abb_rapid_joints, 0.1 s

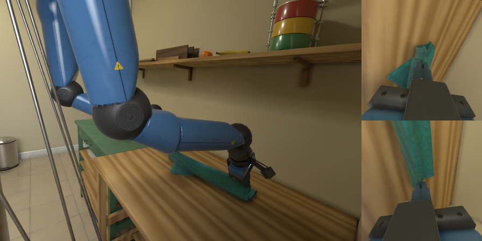R joints 4 6 77 9 -52 -109, 581 -219 81, 52 10 -85, 83 17 53, 3. L joints -15 -4 89 -16 -56 122, 508 155 82, 52 10 -85, 83 16 53, 4. Torso joints 837. Base. Camera 66 -513 397, 58 79 -21, 82 -57 8
T_ROB_R: MoveAbsJ [3.7,5.9,77.4,9.4,-52.2,-108.6], vmax, fine, tool0;
T_ROB_R: g_MoveTo 3.5;
T_ROB_L: MoveAbsJ [-14.9,-4.4,89.2,-16.3,-56.4,121.5], vmax, fine, tool0;
T_ROB_L: g_MoveTo 3.9;
Set_torso [836.9];
Set_base [0.0,0.0,0.0];

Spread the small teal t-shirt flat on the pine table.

T_ROB_R: MoveAbsJ [3.0,9.0,77.3,8.7,-56.1,-107.0], vmax, fine, tool0;
T_ROB_R: g_MoveTo 1.9;
T_ROB_L: MoveAbsJ [-13.2,-1.4,89.9,-14.1,-60.5,118.1], vmax, fine, tool0;
T_ROB_L: g_MoveTo 0.0;
Set_base [0.0,0.1,0.0];
